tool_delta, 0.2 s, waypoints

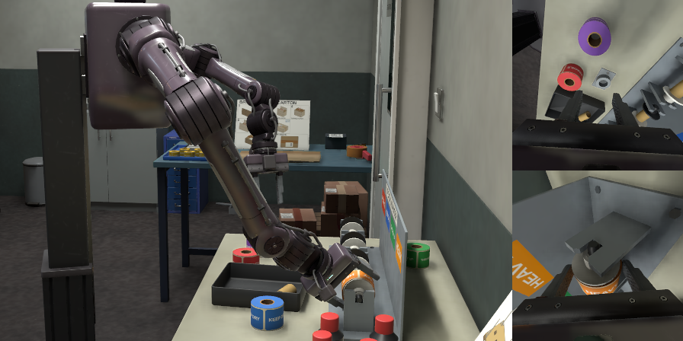R 215 539 1373, 69 57 44, -66 75 7, 81. L 36 449 1773, 9 94 -33, 97 -1 24, 48. Base. Camera 614, 0 20 98, 100 0 0

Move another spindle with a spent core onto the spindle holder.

R500500499499500500500 L500500500500500500500 B499500500
